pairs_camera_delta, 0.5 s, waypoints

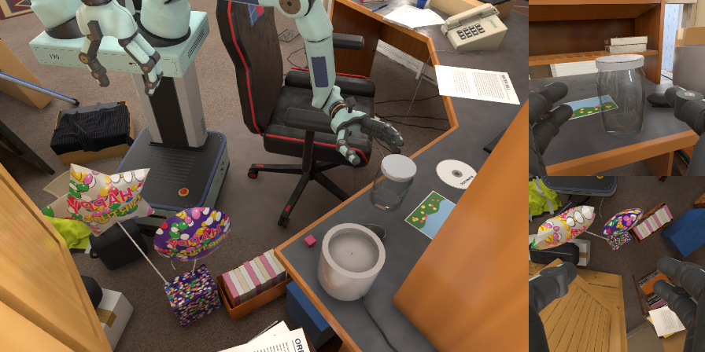R -311 -216 786, 1 66 75, 98 13 -12, 94, tips 0 -59 177, 15 57 178, -15 57 178. L 308 -68 959, 39 69 -62, -92 29 -25, 114, tips 0 69 177, 15 -68 178, -15 -68 178. Camera 780, -1 -66 -75

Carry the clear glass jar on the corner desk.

R: position x=+0 y=+0 z=+1 rotation rx=+0.3 ry=+17.0 rz=+19.2 thumb thumb_x=+0 thumb_y=+0 thumb_z=+0 index index_x=+0 index_y=+0 index_z=+0 middle middle_x=+0 middle_y=+0 middle_z=+0 | L: position x=+6 y=+27 z=-5 rotation rx=+0.0 ry=+0.0 rz=+0.1 grip=-14 thumb thumb_x=+0 thumb_y=-4 thumb_z=+0 index index_x=+0 index_y=+5 index_z=+0 middle middle_x=+0 middle_y=+5 middle_z=+0
